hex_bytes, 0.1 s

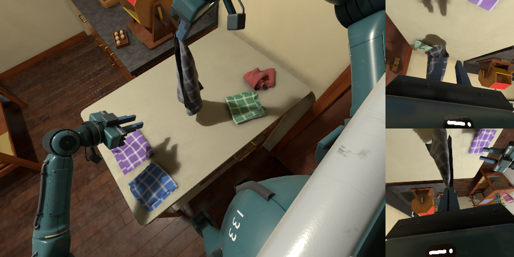R -49 281 384, -45 87 22, -56 -8 -82, 2. L -232 496 272, 52 64 57, -72 -3 69, 29. Base. Camera 1505, -8 90 43, 100 9 0

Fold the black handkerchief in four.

8037FC7FD8357FB8ABFFC7DA7FF81B7EB7F67F4BD2800800800
